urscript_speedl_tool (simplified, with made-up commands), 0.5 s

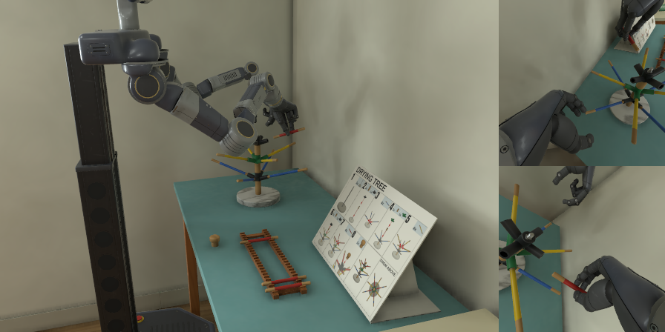R 137 414 1628, 32 94 -11, 39 -2 92, 5, tips 16 36 124, 24 56 126, 6 56 125, -10 42 56, -22 42 51. L 42 439 1914, -27 93 -24, -93 -19 33, 43, tips 15 -18 125, 24 -76 125, 6 -76 125, -10 -40 66, -21 -39 60. Base. Camera 718, -1 32 95, 100 3 0

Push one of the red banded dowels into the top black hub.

right: speedl(in_tool([0.052, 0.042, 0.013, 0.02, -0.04, 0.06]), a=5)
right: rq_move(255)
right: set_thumb([0.000, 0.000, 0.000])
right: set_index([0.000, 0.000, 0.000])
right: set_middle([0.000, 0.000, 0.000])
right: set_ring([0.000, 0.000, 0.000])
right: set_little([0.000, 0.000, 0.000])
left: speedl(in_tool([0.000, 0.000, 0.000, 0.00, 0.00, 0.00]), a=5)
left: rq_move(141)
left: set_thumb([0.000, 0.000, 0.000])
left: set_index([0.000, 0.000, 0.000])
left: set_middle([0.000, 0.000, 0.000])
left: set_ring([0.000, 0.000, 0.000])
left: set_little([0.000, 0.000, 0.000])
set_base([0.000, 0.000, 0.000])
